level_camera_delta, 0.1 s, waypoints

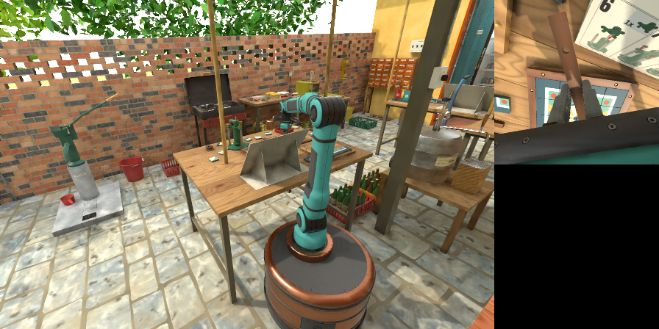R 237 560 1458, -1 100 0, -41 -1 -91, 19. Base. Camera 697, -2 45 89, 100 5 0

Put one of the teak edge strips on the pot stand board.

R630510520500587499491
